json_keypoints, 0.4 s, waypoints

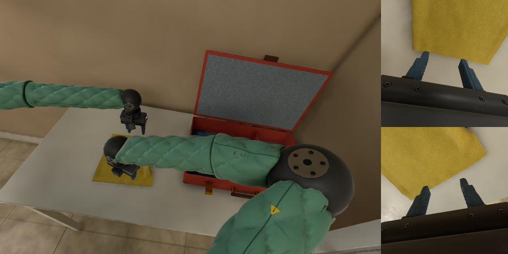R 603 -35 95, 5 7 -100, -11 -99 -8, 60. L 818 36 91, 0 0 -100, -24 97 0, 60. Base. Camera 357 -304 799, 64 10 -76, 30 -95 12
{"right": {"points": [597.2, -43.9, 214.8, 607.4, 4.1, 98.4, 598.7, -74.6, 92.2]}, "left": {"points": [818.5, 36.5, 210.7, 808.8, 74.8, 90.6, 827.9, -2.4, 90.8]}, "base": [0.0, 0.0, 0.000]}

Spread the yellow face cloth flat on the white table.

{"right": {"points": [600.4, -5.1, 200.9, 590.7, 33.9, 81.0, 610.5, -43.1, 80.8]}, "left": {"points": [813.9, 50.5, 200.4, 803.6, 88.7, 80.3, 823.6, 11.7, 80.5]}}
